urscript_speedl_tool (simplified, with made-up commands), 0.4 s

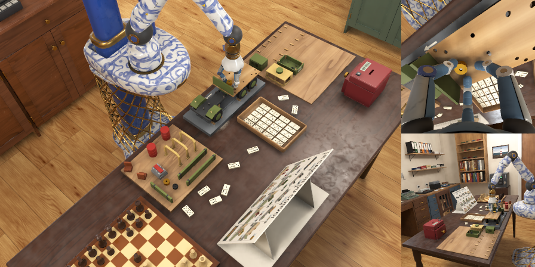R 55 1288 1231, 0 100 1, 98 0 -21, 35, tips 0 -31 149, 20 11 147, -20 10 146. Base. Camera 1398, -5 80 60, 100 6 0

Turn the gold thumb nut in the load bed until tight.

speedl(in_tool([0.057, -0.044, 0.001, 0.00, 0.00, 0.00]), a=5)
rq_move(207)
set_thumb([0.000, 0.007, -0.002])
set_index([0.000, 0.000, 0.000])
set_middle([0.000, 0.003, 0.000])
set_base([0.000, 0.000, 0.000])
